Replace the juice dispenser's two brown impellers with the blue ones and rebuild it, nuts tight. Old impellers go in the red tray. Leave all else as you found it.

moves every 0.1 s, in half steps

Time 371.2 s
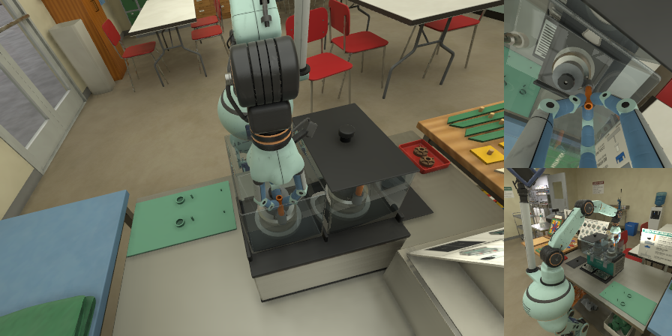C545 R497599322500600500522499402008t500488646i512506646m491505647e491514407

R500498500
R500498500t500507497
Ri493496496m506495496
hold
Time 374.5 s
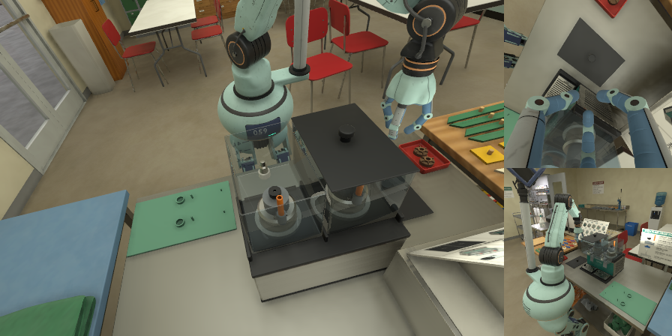C545 R576610376500600500536500407032t500476647i520512646m479512647e521505429

R523614514500496498500
R523616514500496500500
R521618514500496500500
R521614512500494498500
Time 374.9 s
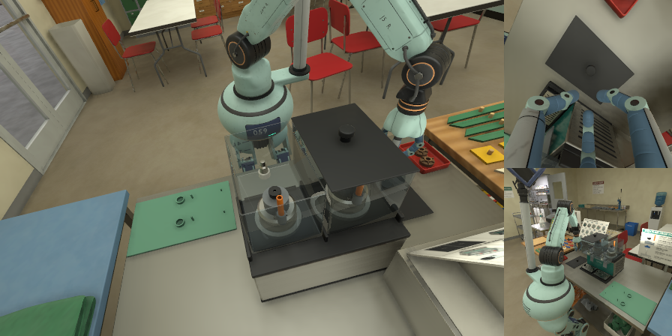C545 R580633379499600501538501407032t500476647i520512646m479512647e531516422

R517608513
R514598509498496498500
R509576506
R505550503
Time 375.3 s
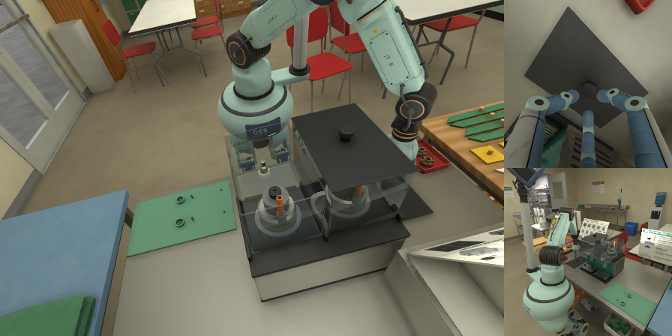C545 R584657382500600500541500409032t500476647i520512646m479512647e539528418

R500524500
hold
R500500500
hold
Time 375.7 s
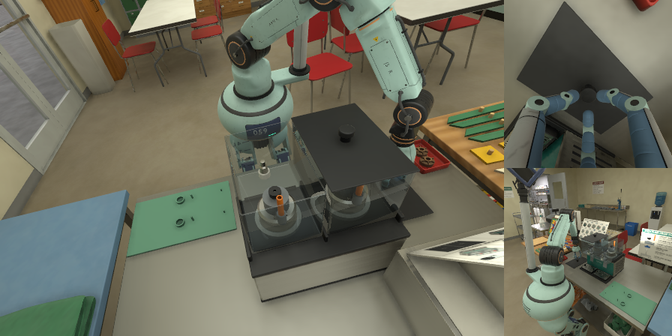C545 R584660382500600500541500409032t500476647i520512646m479512647e540530417

Rt500493500i507504500m494503500
Rt500491500i508505500m492504500
R500502500
R500500500
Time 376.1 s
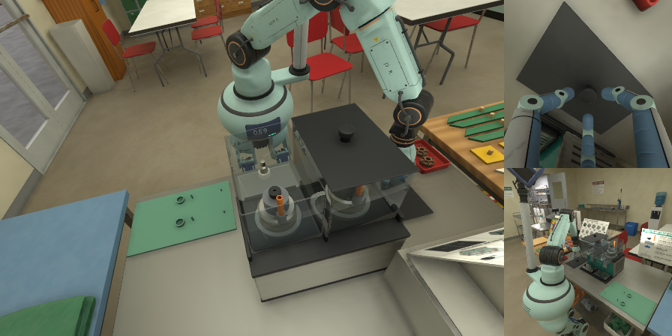C545 R584660382500600500541500409048t500467647i528516646m472516647e540530417

R500502500
R500514500
R500528498
R500532498
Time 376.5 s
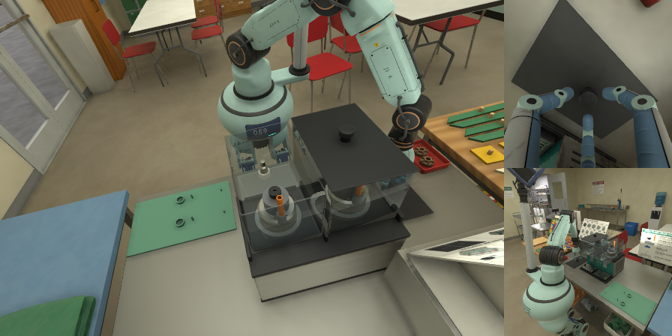C545 R584664381500600500541500409050t500467647i528517646m472516647e541533416

R500526500
R500514500
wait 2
Rt500501500m501499500
Rt500505500i496498500m504498500
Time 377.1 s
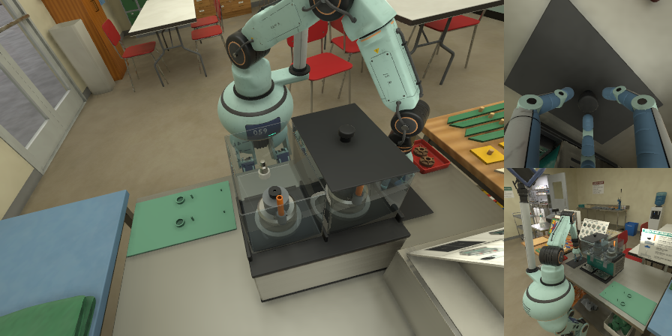C545 R584667381500600500541500409050t500467647i528517646m472516647e542535415

hold
Rt500505500i496498500m504498500
Rt500505500i496498500m504497500
Rt500505500i496498500m504497500
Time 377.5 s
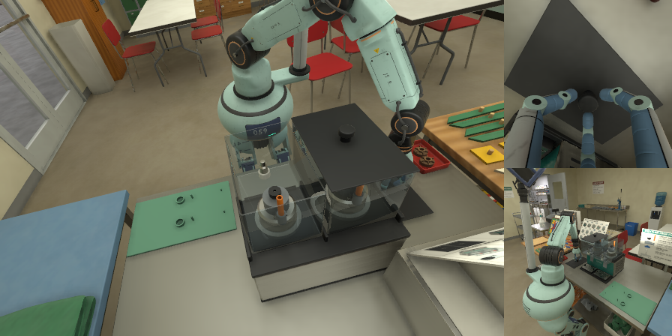C545 R584667381500600500541500409038t500474647i524514646m476514647e541535415

Rt500505500i496497500m504498500
Rt500505500i496497500m505498500
Rt500505500i496497500m505498500
Rt500501500i496498500m505497500
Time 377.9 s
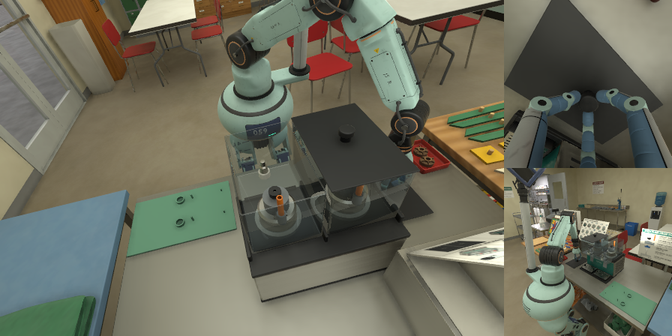C545 R584667381500600500541500409028t500479647i520511647m481511647e541535415

Rt500501499i499500500m502499499
Rt500507497i492496497m509495496
Rt500514494i486492492m516491491
Rt500516492i481489489m520488488
Rt500515493m519488489
R500484500t500513494i485491492m516490491
R500462500t500510496i488493494m513492493
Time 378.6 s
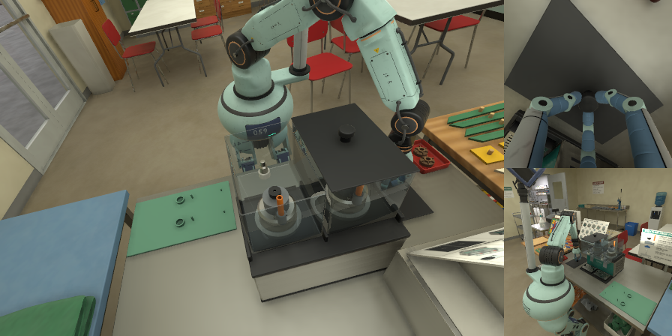C545 R584666381500600500541500409025t500481646i518510646m482511646e541534415

R500432500t500511496i487492494m514491493
R500406500t500510496i488493494m513492493
R500386500t500512495i486492493m515491492
R500378500t500514494i484491492m517490491
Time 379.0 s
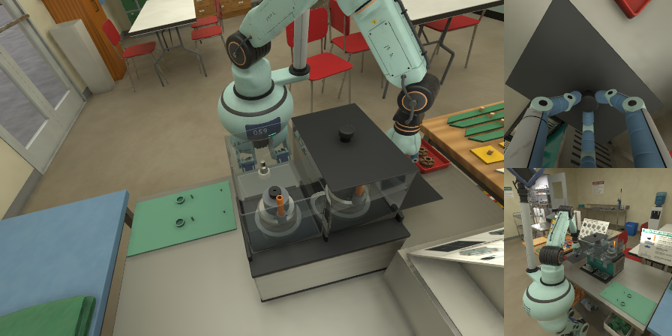C545 R584647381501600500541499409025t500480647i518510646m482511646e536522420

R498378500t500515492i482490490m519488489
R498378500502500502500t500515493
R500378500
R500378498
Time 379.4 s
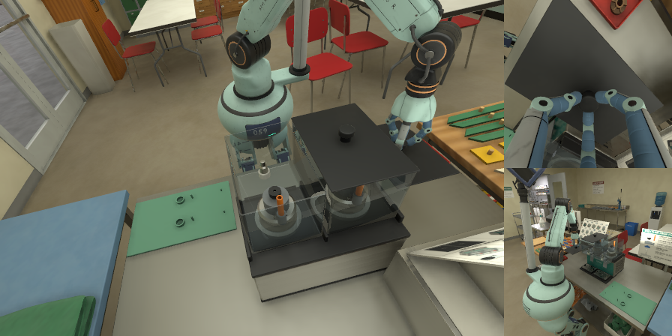C545 R584620381500600500541500409024t500481646i518511646m482511646e527509428

R496378499
R493378497
R487380494
R478382490
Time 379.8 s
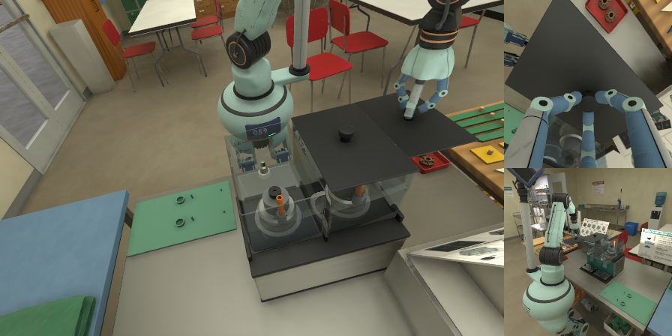C545 R582593381500600500541500409024t500481646i518511646m482511646e520501434

R462390483
R444404476
R424424466
R406452459
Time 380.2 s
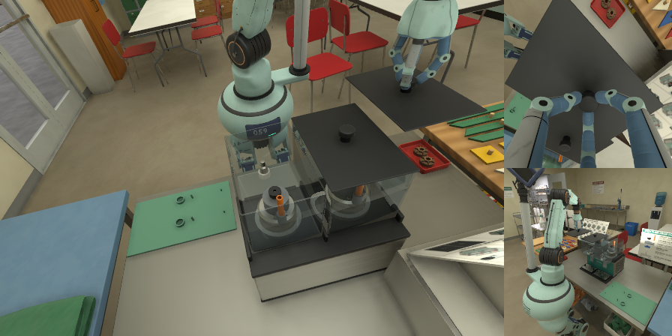C545 R571572376501600500541500409024t500481646i518511646m482511646e511496438

R393472454
R391482452
R389488452
R389494452
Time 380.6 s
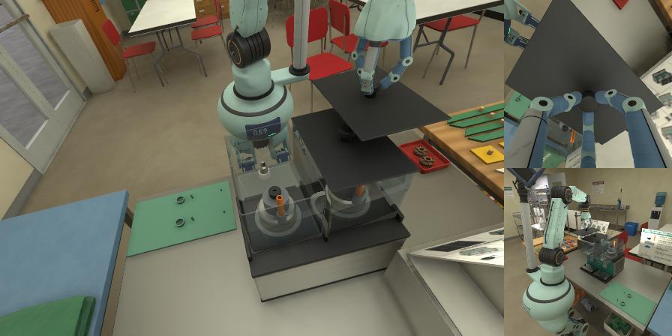C545 R547568365501600501541500409024t500481646i518511646m482511646e501493439

R389496452
R389498452
R391500452
R388502450
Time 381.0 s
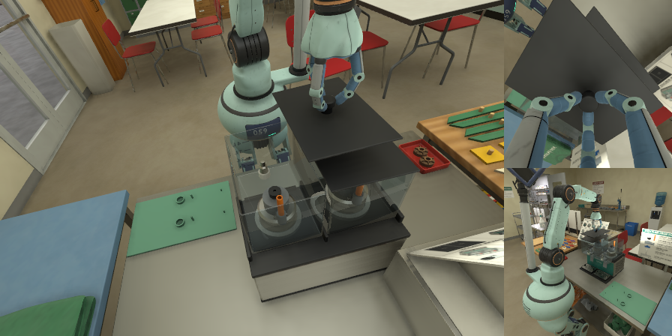C545 R522567355501600501541500409024t500481646i518511646m482511646e495493437

R388504450
R391506452
R406518459
R429534471
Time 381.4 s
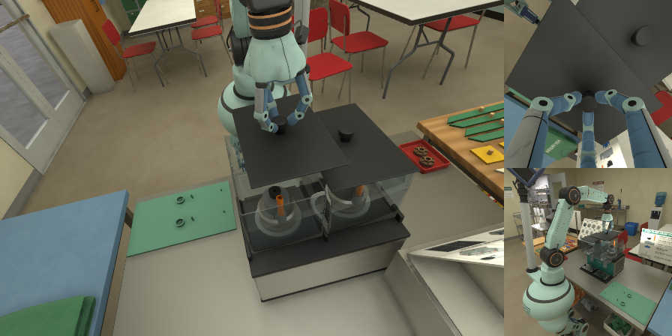C545 R499570345501600501541500409024t500481646i518511646m482511646e490495431

R460540483
R484542493
R498530498
R500512500
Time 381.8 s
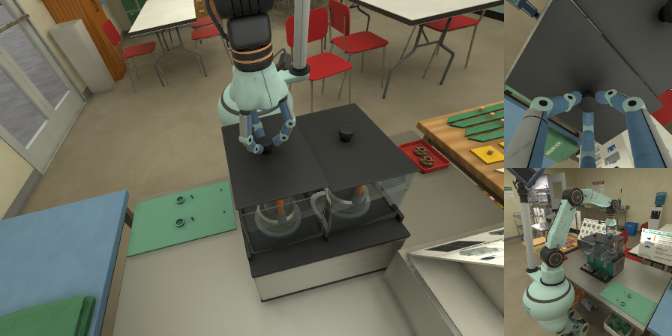C545 R494578343500600501541500409024t500481646i518511646m482511646e488497428

hold
hold
hold
R500500502
R500502502
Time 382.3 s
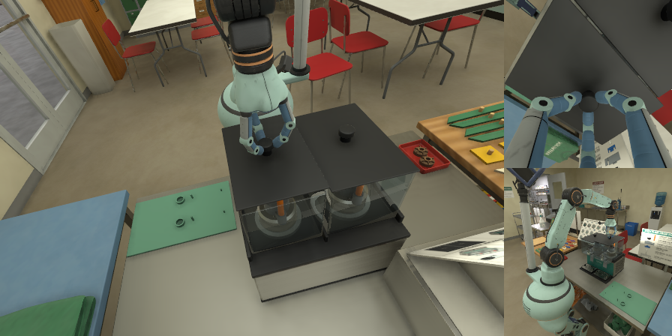C545 R494579343500600500541500409024t500481646i518511646m482511646e488497428

R500504502
R500504502
R498504502
R498508502
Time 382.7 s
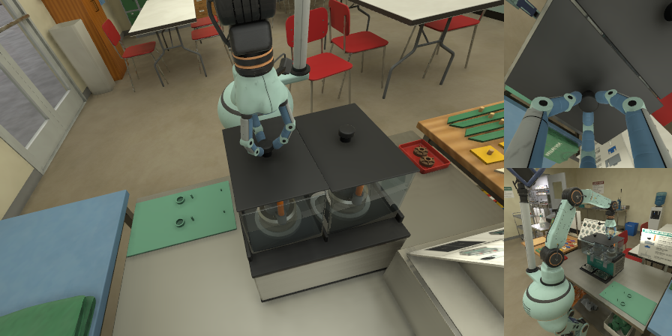C545 R494580343500600500541500409024t500481646i518511646m482511646e488497428

R500510500
R500510500
R500510500
R500510500
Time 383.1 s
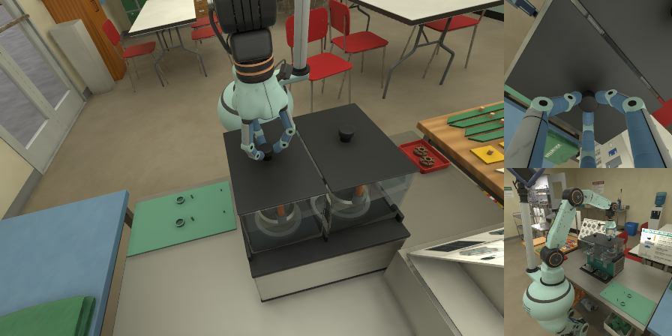C545 R494583343500600500541500409024t500481646i518511646m482511646e488497427

R500506500
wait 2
R500502500t500510495i487492493m513491493
Rt500503499i496498499m504497499
Rt500499500i501501500m499501500
R500498500t500497500i503502500m497502500
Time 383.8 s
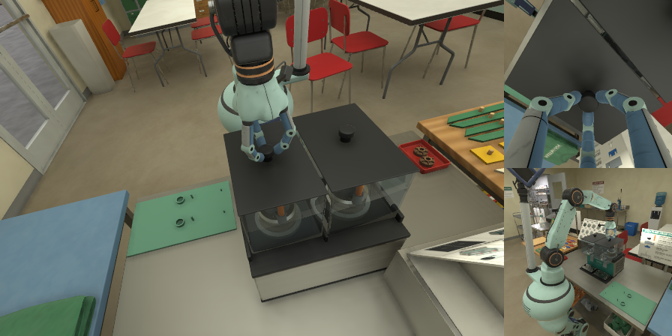C545 R494583343500600500541500409028t500479647i519511646m480512647e489497427

R500480500t500494500i504503500m496502500
R501458504t500481500i516509500m484509500
R501446526t500480500i517509500m483509500
R502444551i513507500m488507500
